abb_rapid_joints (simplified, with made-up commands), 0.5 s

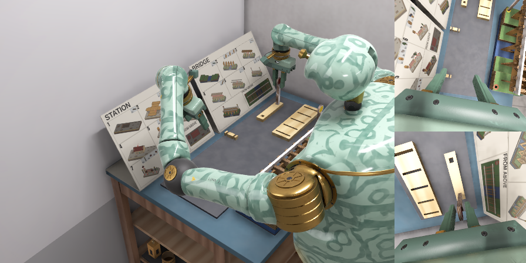R joints 89 48 -75 42 114 -107 -62, 593 -519 118, 1 -1 -100, 100 -1 1, 23. L joints 81 8 -46 74 118 -127 7, 568 0 234, -1 -42 -91, -100 4 0, 62. Torso joints 277. Base. Camera -224 847 1037, 55 -59 -59, -75 -65 -5
T_ROB_R: MoveAbsJ [88.7,48.0,-74.8,42.1,113.8,-107.3,-62.0], v10, fine, tool0;
T_ROB_R: g_MoveTo 22.7;
T_ROB_L: MoveAbsJ [80.7,8.0,-45.9,74.0,117.6,-126.6,7.4], v10, fine, tool0;
T_ROB_L: g_MoveTo 62.1;
Set_torso [276.7];
Set_base [0.0,0.0,0.0];

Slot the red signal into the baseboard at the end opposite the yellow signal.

T_ROB_R: MoveAbsJ [88.6,48.0,-74.8,42.1,113.8,-107.3,-62.1], v10, fine, tool0;
T_ROB_R: g_MoveTo 7.7;
